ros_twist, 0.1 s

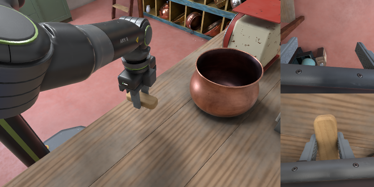R 237 -471 93, 0 0 -100, 96 28 0, 35. L 591 -104 212, 0 0 -100, 0 100 0, 110. Camera -11 -798 525, 43 56 -71, 73 -67 -9

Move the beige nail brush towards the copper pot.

right_twist: {linear: {x: 0.089, y: -0.207, z: 0.003}, angular: {x: -0.02, y: 0.00, z: -0.39}}
right_gripper: {position: 0.000}
left_twist: {linear: {x: 0.004, y: -0.003, z: -0.002}, angular: {x: 0.00, y: 0.00, z: 0.00}}
left_gripper: {position: 0.110}
